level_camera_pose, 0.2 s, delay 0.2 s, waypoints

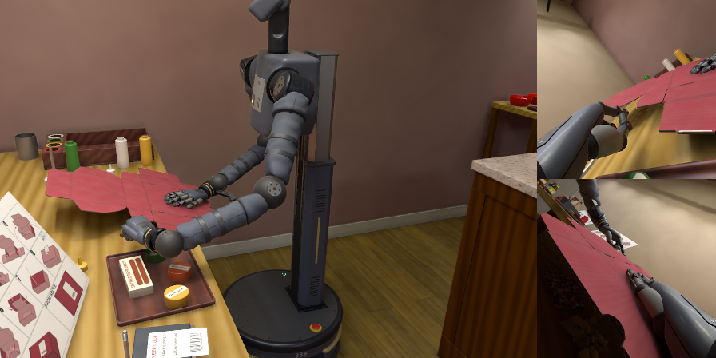R -303 758 1492, -51 71 -49, -32 -68 -66, 30, tips 55 104 74, 27 144 97, 5 154 102, -17 145 97, -40 123 85. L -380 668 1172, -48 74 46, 54 67 -52, 0, tips 32 -78 94, 28 -106 124, 5 -40 64, -10 -38 59, -22 -38 54. Base. Camera 1480, 1 37 93, 100 -2 0
R424690623449571451468432434030t500500500i500500500m500500500r500500500l500500500 L405667543452574546554567448000t500500500i500500500m500500500r500500500l500500500 B500500500

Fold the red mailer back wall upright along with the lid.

R421691623440561449478426437030t501499500i500505492m500498502r499500500l500499501 L404667544452575546554567448000i500496497r500500501
